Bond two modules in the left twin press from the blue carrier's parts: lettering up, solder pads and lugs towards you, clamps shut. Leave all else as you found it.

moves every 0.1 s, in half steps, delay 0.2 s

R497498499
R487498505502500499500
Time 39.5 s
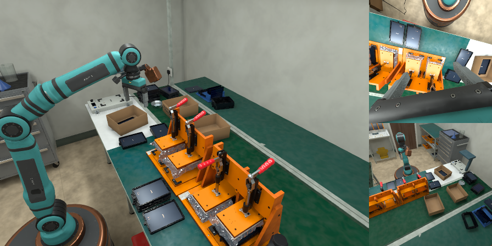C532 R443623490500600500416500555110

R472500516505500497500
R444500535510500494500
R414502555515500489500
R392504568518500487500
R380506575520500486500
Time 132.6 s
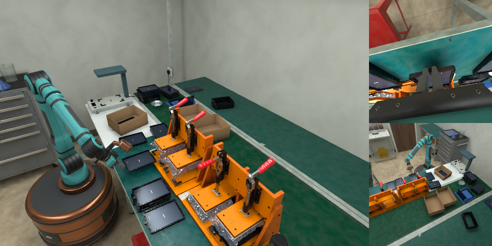C532 R412725490549582529449500586009

R608496569
R610494572502500496500
R610496572
R608500569500500496500
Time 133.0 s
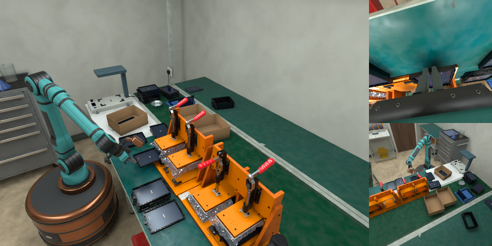C532 R428725500549582529449500586009

R601506566498500497500
R587510558496500498500
R569512547496500498500
R550508533496500498500
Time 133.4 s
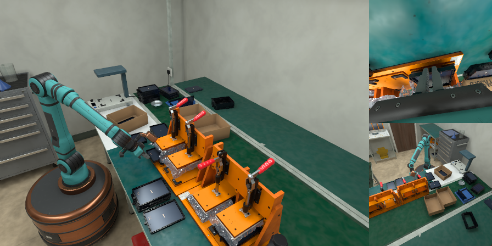C532 R446726511549582529449501586009

R534506522
R520502514
R510500508499502498500
hold
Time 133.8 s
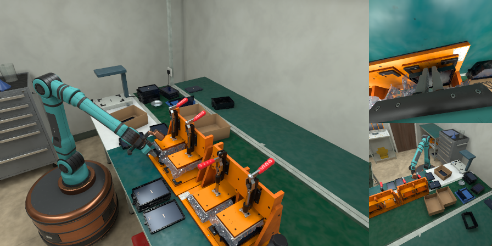C532 R455728516549583527449503586009

hold
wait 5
R500500500497500499500
R500504500496500500500
R500506500
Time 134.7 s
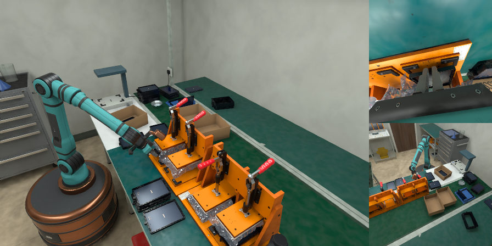C532 R456728517550583526450503586009

R498506501497498502500
R498504501498496501500
R498502501501494502500
R498502501506494503500
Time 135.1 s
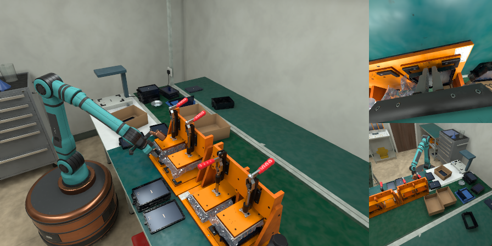C532 R456730517549584524450505586009

R498502501507496505500
R501502502506500503500
R502500503
R502500503
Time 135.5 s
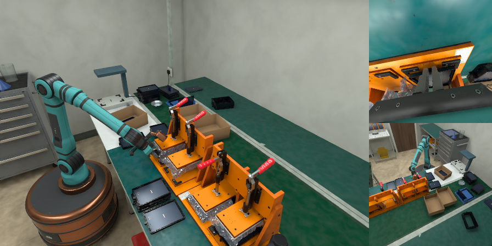C532 R456730517547584527447502585009

R502502503502502499500
R501506502502502496500
R498508501504502495500
R497506499
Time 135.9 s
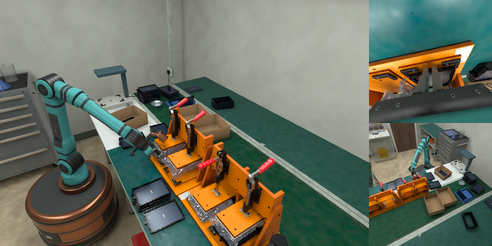C532 R457731517547584528448500585009

R497504499502500496521
hold
hold
hold
